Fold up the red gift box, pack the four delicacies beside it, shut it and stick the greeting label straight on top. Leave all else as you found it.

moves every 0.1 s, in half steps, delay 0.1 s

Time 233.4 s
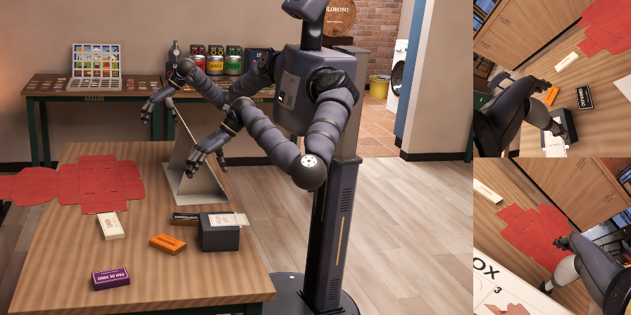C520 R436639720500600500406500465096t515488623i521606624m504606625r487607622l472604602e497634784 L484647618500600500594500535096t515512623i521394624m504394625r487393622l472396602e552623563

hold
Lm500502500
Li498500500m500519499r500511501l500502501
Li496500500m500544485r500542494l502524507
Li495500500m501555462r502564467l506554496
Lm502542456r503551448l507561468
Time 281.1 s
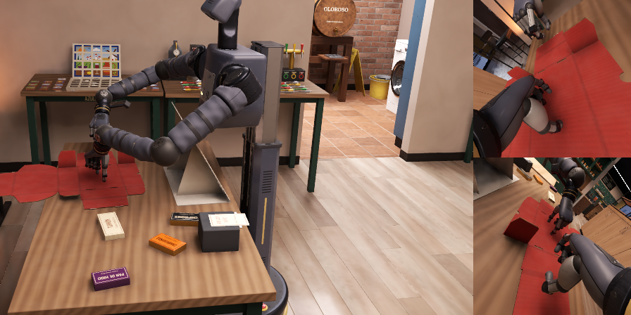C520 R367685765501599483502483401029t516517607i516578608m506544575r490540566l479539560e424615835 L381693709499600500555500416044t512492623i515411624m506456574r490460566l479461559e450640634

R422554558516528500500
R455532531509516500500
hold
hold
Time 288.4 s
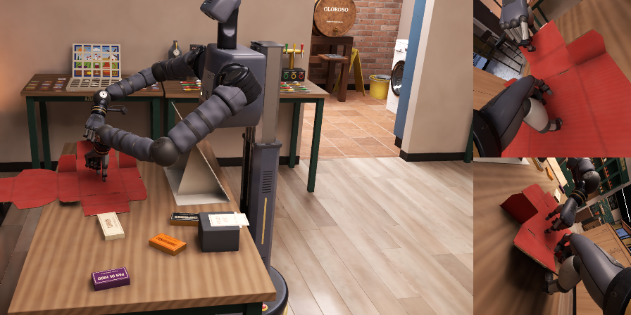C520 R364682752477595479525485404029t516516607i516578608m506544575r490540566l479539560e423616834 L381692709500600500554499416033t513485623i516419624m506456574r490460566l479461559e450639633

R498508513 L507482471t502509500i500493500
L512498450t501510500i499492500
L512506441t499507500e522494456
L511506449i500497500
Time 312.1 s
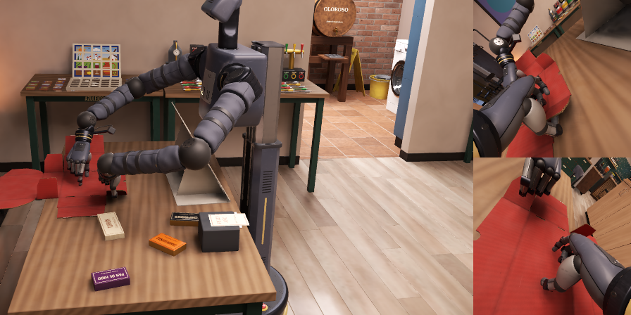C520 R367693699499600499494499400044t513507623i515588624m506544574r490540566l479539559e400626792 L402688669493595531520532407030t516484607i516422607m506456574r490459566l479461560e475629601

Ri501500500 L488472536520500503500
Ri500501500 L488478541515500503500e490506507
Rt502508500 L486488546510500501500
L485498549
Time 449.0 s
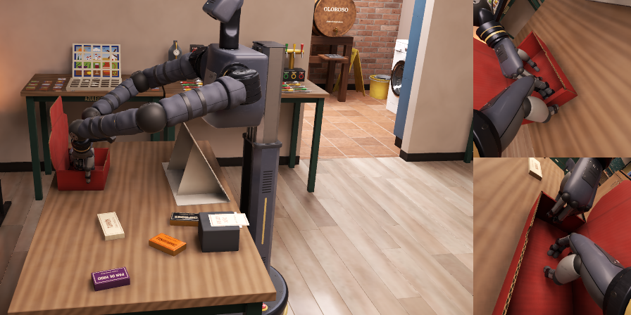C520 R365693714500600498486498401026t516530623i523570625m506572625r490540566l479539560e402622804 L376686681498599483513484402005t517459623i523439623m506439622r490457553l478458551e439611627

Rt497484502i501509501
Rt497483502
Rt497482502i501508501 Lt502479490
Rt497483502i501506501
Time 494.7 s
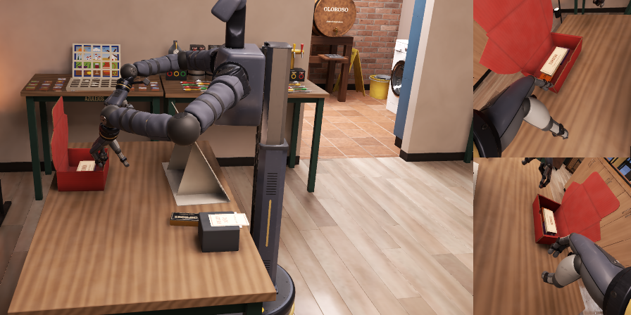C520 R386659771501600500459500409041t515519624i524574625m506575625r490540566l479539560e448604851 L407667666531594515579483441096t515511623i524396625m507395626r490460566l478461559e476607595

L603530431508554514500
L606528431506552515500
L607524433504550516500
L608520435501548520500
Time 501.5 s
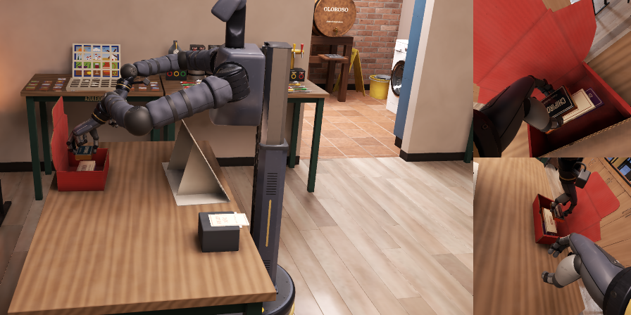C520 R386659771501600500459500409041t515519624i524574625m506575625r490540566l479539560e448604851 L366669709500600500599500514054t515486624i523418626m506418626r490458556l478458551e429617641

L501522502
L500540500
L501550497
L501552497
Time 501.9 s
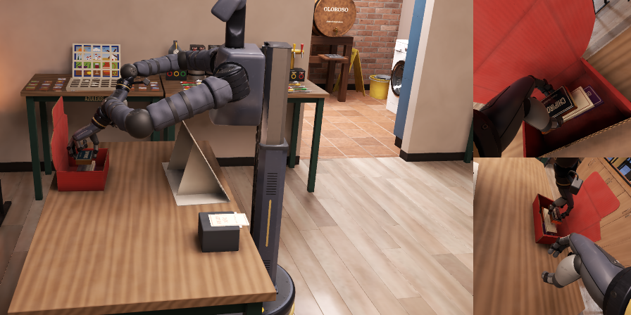C520 R386659771501600500459500409041t515519624i524574625m506575625r490540566l479539560e448604851 L366676709500600500599500514054t515486624i523418626m506418626r490458556l478458551e430621642

L501540502
L501522502
L500508500
hold
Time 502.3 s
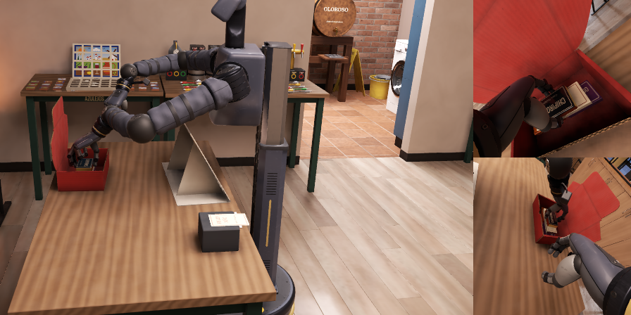C520 R386659771501600500459500409041t515519624i524574625m506575625r490540566l479539560e448604851 L366682710499600500599501514054t515486624i523418626m506418626r490458556l478458551e431624643

hold
hold
Rt500503500i500499500m500498500 L502504499t501493500i500503500m500504500
Rt500508499i500497500m500496499r500500498l500500499 L502502499t500499500i500499500m500500501
Rt500503499i500499500m500498499r499500500l500500499 L502496499t500501500i500498500m500498500
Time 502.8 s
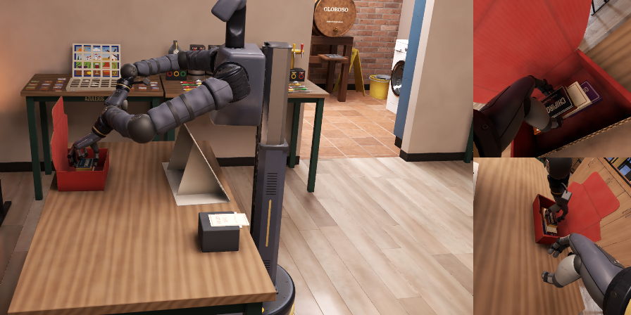C520 R386659771501600500459500409037t515522624i524573625m506573625r490540566l479539560e448604851 L366682710499600500599501514055t515487624i523417626m506417626r490458556l478458551e431624643

Rt500499500m500501500l501500500 L502488499t500503500i500497500m500497500e496488497
Rr500500501l500500501 L502472499t500504500i500497500m500496499e494480494
R502498499 L504456500t500509500i500493500m500493500r500501502l500501501
R499496494498502501500 L510446497t500511500i500491500m500491500r500503503l500502505
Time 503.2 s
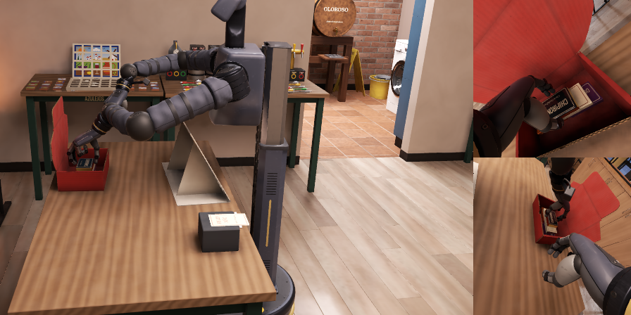C520 R386659771501600500459500409037t515521624i524573625m506574625r490540566l478539560e448604851 L367676709500600500599500514064t515492624i523413626m506413626r490458556l478459551e430620641

R492490486497506504500 L514442492501504497500m500493500r500502506l500501504
R481476465492514507500 L515450478502512495500r500501504l501502504
R471460443488522511500 L516460462503520494500r500500503l501501504
R463446427487530514500 L511466449504526495500r500500502l501501504
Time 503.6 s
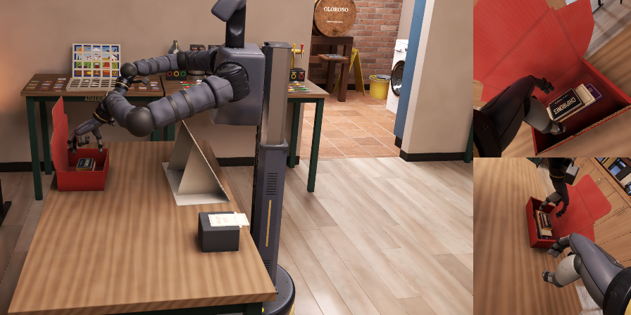C520 R382654764496600494450493413038t515521624i524573625m506574625r490540566l478539560e445604849 L370665705502600501600497506080t515500624i524406626m507406626r490460562l479461556e432615634

R458436418485534515500 L507470442504530495500r500500502l500499503e532470433
R455430417485534515500 L506468440503532496500r500500502l500500502
R457426421488534516500 L504466439502534499500r500500502
R456422423491536512500 L502464440504538503500r500500502
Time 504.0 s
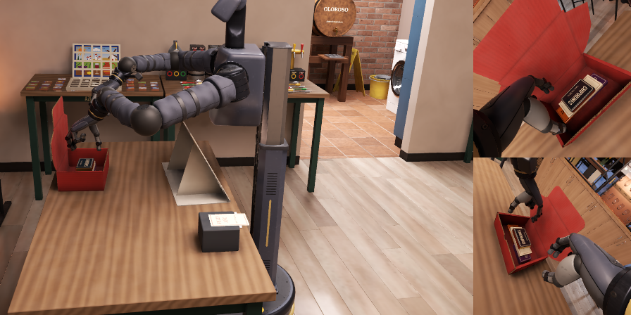C520 R372639746482598488432479430038t515521624i524573625m506574625r490540566l478539560e435604840 L371658692505600502598496481080t515501624i523406626m507406626r490460564l478461559e440609620

R455422424491534509500e439476428 L501462438504540507500
R454422423492534507500e439472417 L497458436504542512500
R453426425495534503500e443472406 L496454434504544516500
R452436428494532497500e449470400 L493446433506544524500
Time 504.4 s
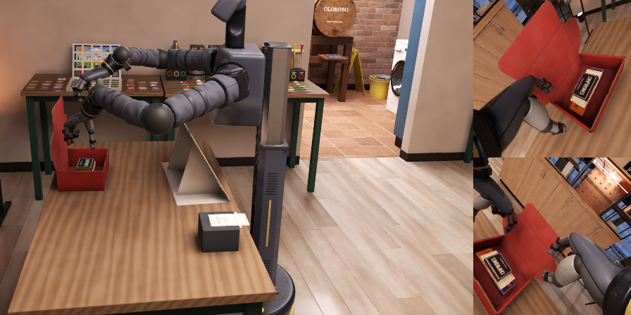C520 R361622729475596488417472451038t515521624i524573625m506574625r490540566l478539560e421598822 L371649678497600505587505452080t515501624i523406626m507406626r490460566l478461560e451604608

R451448431493532495500e458466405 L493444436506542528500
R452464433491530491500e466472403 L491438437508540532500
R452478433491528487500 L489434438510538535500
R452498433490528485500 L489430438510532540500
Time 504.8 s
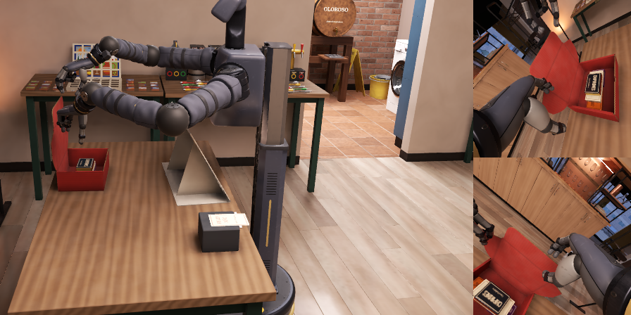C520 R351613714479597487407477473038t515521624i524573625m506574625r490540566l478539560e414592800 L368635665476596515565527429080t515501624i523406626m507406626r490460566l478461560e462603600

R456516440487526484500 L490436444512526539500
R474514464491516491500 L493458465507516526500
R490506490 L497486490503506510500
hold
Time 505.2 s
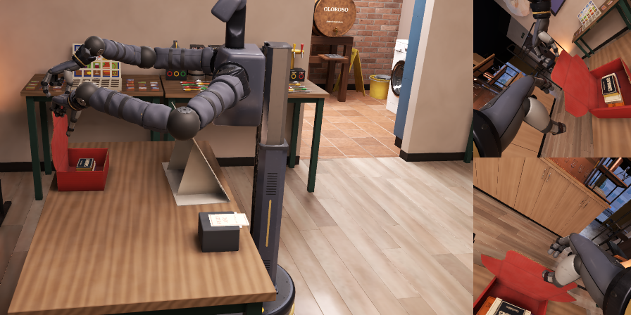C520 R345615705485597484403483486038t515521624i524573625m506574625r490540566l478539560e412592787 L366626657460589524549543424080t515501624i523406626m507406626r490460566l478461560e467604598

R501500506500500500500
hold
hold
hold
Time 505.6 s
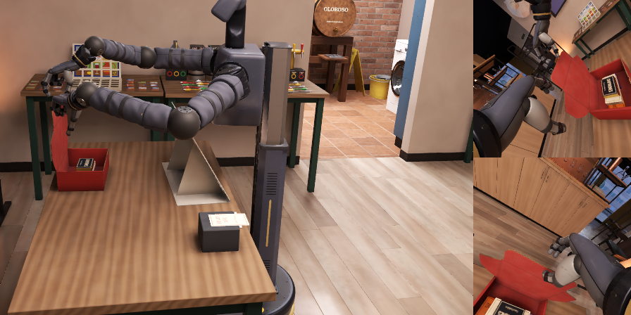C520 R345615705485598484402483486038t515521624i524573625m506574625r490540566l478539560e412592787 L366626657460589524549543424080t515501624i523406626m507406626r490460566l478461560e467604598

R500500500 L501500502
R502500499
hold
hold
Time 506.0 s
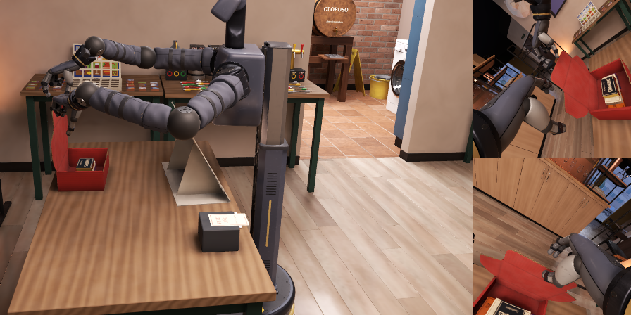C520 R345615705485597484403483486038t515521624i524573625m506574625r490540566l478539560e412592787 L366626657461589524549543424080t515501624i523406626m507406626r490460566l478461560e467604598

hold
hold
R500522500t500505500i500496500m500495500
R502542499
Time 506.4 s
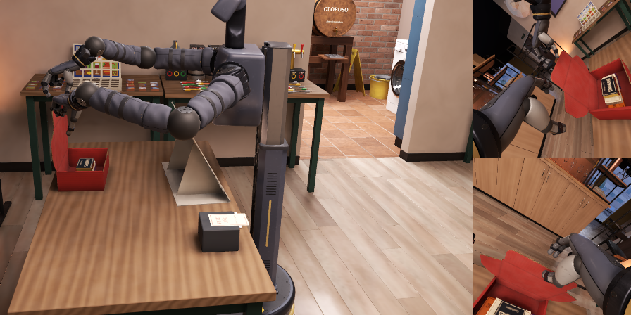C520 R345617705485597484403482486036t515522624i524573625m506573625r490540566l478539560e412593787 L366626657461589524549543424080t515501624i523406626m507406626r490460566l478461560e467604598

R502546499i500496500m500495500
R502536499499500503500t500504500i500496500m500495500
R503520501498500505500t500504500i500496500m500495500
R505506502498500508500i500496500m500495500
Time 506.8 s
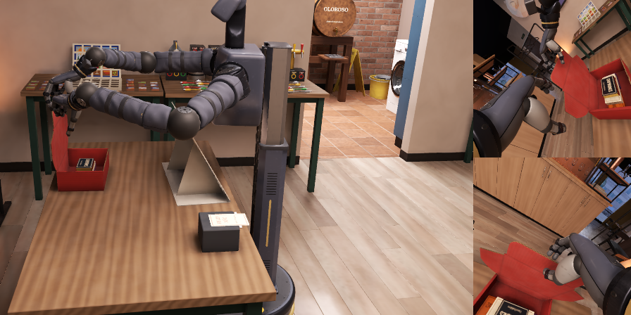C520 R346625705483597483403481486024t515528624i524567625m506566625r490540566l478539560e412598788 L366626657461589524549543424080t515501624i523406626m507406626r490460566l478461560e467604598

R505502502499500510500t500504500i500496500m500495500
R504502503499500512500t499504500i500496500m500495500e500502509
R507502501500500516500i500496500m500495500
R513504502498500522500t500504500i500496500m500495500
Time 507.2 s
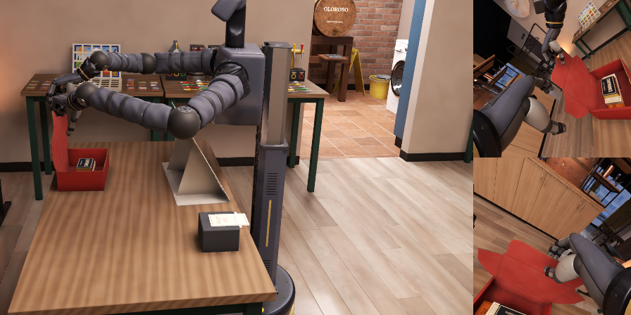C520 R346625705474595483405471486014t515532624i524562625m506560625r490540566l478539560e413599791 L366626657461589524549543424080t515501624i523406626m507406626r490460566l478461560e467604598

R518508504496500527500t500504500i500496500m500495500
R521508505496500530500t500504500i500495500m500495500
R520510503494500531500t500504500i500495500m500494500e506524524
R520510503494500531500t500504500i500495500m500497500
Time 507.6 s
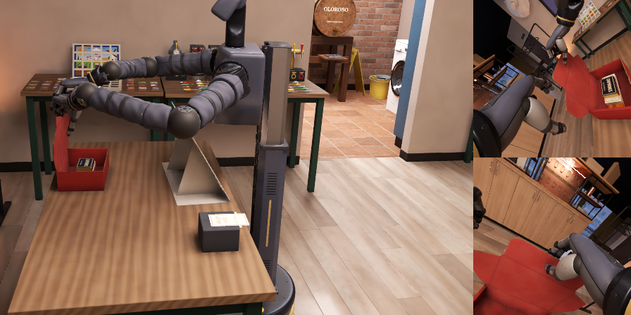C520 R350627705454586479414451488004t515536624i524557625m506554626r490540566l478539560e414605797 L366626657461589524549543424080t515501624i523406626m507406626r490460566l478461560e467604598

R520510503496500531500t500504500i500495500m500500499
R522512502496500531500t500506498i499497499m500495498
R522518504496500530500t502521491i497489495m499488494r500500498l501500498
R524522503496500530500t505534482i495481491m498481490r500500497
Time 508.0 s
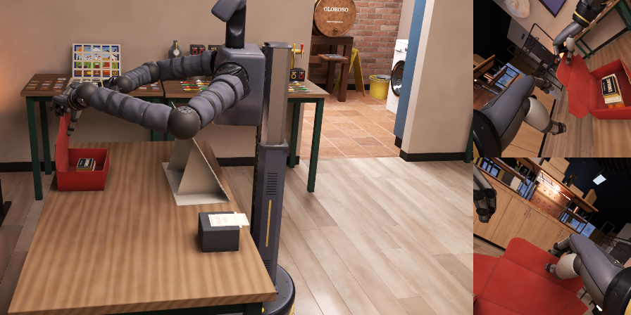C520 R354628706435572476428432490000t515539624i524555626m507553626r490540566l479539560e416612800 L366626657460589524549543424080t515501624i523406626m507406626r490460566l478461560e467604598

R524526503497502529500t506537478i496479489m498480487l501500497e512536505
R525530505498502526500t506535479m498479487r500500497l501500497e512532505
R523538506496500522500t506534481i501479490r500500497e514536504
R518546504497500520500t505532481m498478486r500500497l501500498
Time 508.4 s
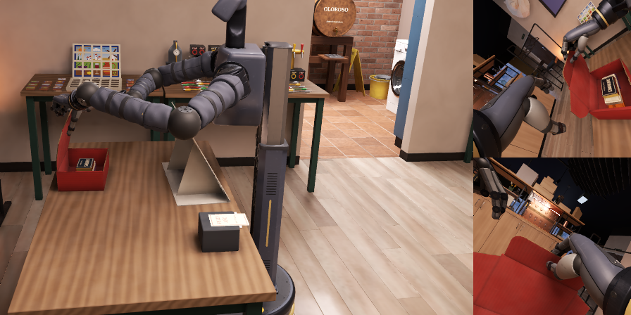C520 R360630707421556474444418493000t515543622i521555625m506554626r490540562l479539556e419619802 L366625657460589524549543424080t515501624i523406626m507406626r490460566l478461560e467604598

R513556502498502517500t505531482r500500497l500500498
R507562501499502514500t505532481i497479490m498478486l500500498
R499554498502500508500r500501497l500500498
hold
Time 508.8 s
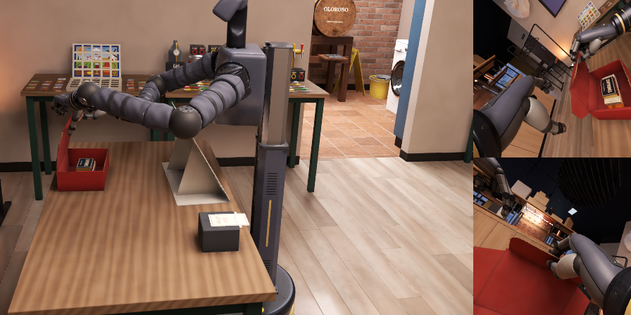C520 R364637707414545474455411494000t516543622i523555625m507555626r490540559l479539553e422626802 L366625657460589524549543424080t515501624i523406626m507406626r490460566l478461560e467604598

Rt505534480i496481491m497477487l500501498
Rt505535479r499501498
hold
R494520497502500492500t503526487i496488495m498484492r500501499
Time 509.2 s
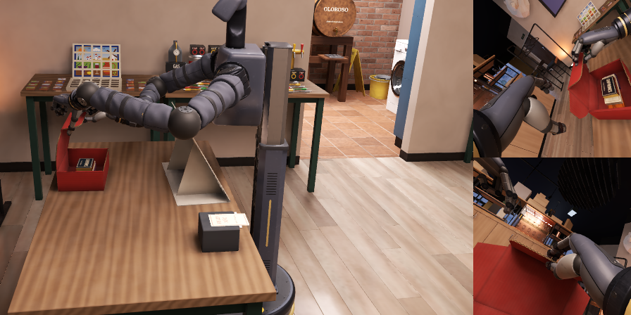C520 R363637707414544474456410494000t516542623i525554625m507555626r490541557l479540552e422626801 L366625657460589524549543424080t515501624i523406626m507406626r490460566l478461560e467604598

R496534497503500485500t501508497i498496499m499495498r500500501
R499550498505500479500t500499500i500501500m500501500r501499501l500500501e502504499
R499560498505500472500t500498500i501501500m500500499
R494562497505500468500t500498499i500500498m500498498
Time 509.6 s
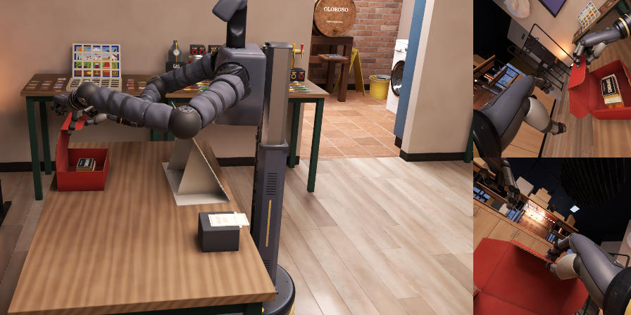C520 R364642708419552474447415494013t515536624i525561627m508567629r491541557l478540552e422627802 L366625658460589524549543424080t515501624i523406626m507406626r490460566l478461560e467604598

R486558494506500465500t500500499i499499498m499494497
R480554493508500464500t501493498i499509498m499496495r499500503l500500502
R468536495506500469500t500481500i499519500m499508495r499499504l500499503e491484491
R462520498504500478500t500480501i499518501m499516497e488480491
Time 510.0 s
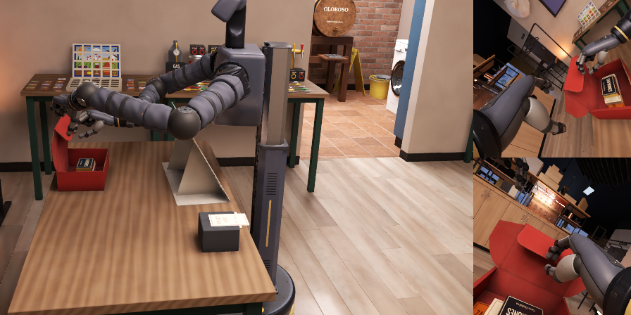C520 R361653706433570477430429490026t515528623i524569625m507569624r490540560l478540554e421626800 L366626657461589524549543424080t515501624i523406626m507406626r490460566l478461560e467604598

R460510497500500484500m498515499r500500505e490482490
R460508497501500488500m498510500l501500502
R474504498m499506501
Rr500500502
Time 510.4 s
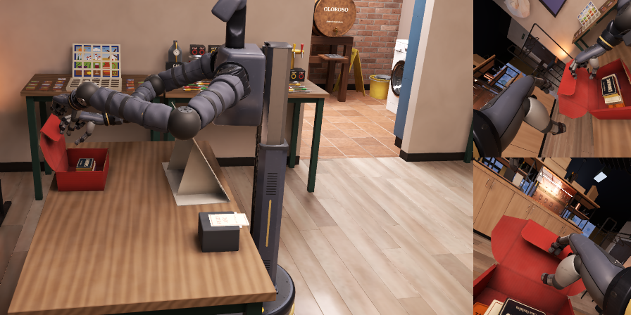C520 R354654706439576477424435490052t515515624i524579626m505582623r490540565l479539557e420624798 L366626657460589524549543424080t515501624i523406626m507406626r490460566l478461560e467604598

R498502501m500502502l500500502
hold
Rm500501502l500500502
Rm500500502
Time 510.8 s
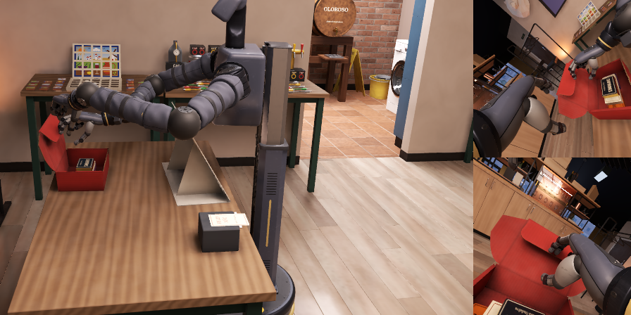C520 R354654706438575477424435490052t515514624i524579626m506583624r490540566l479539559e420624798 L366626657460589524549543424080t515501624i523406626m507406626r490460566l478461560e467604598

R503500501t500494500i500506500m500506502 Lt500506500i500494500m500494500
R522488504500500496500t500485500i500514500m500517501 Lt500511499i500492500m500489500
R541474505501500493500t500478500i500522500m500528499
R545464508502500492500t500479499i500519499m500531497 Li500495499
